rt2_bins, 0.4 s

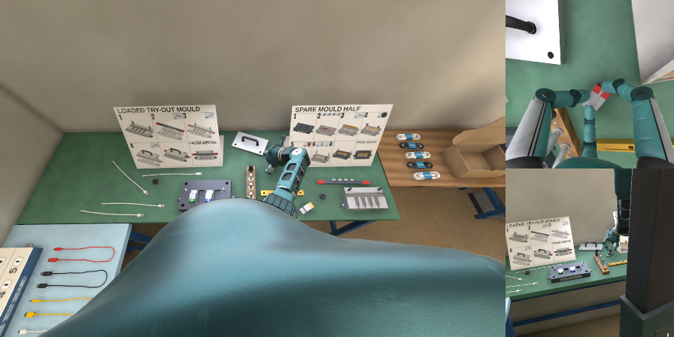R 516 -208 32, 22 13 -97, -84 -48 -25, 28, tips 0 -8 143, 26 15 151, -24 14 151. Base. Camera 92 -15 860, 45 -11 -89, -24 -97 0

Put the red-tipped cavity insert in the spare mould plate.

0 128 128 140 128 128 128 233 128 128 128 128 128 128 128 128 128 128 128 128
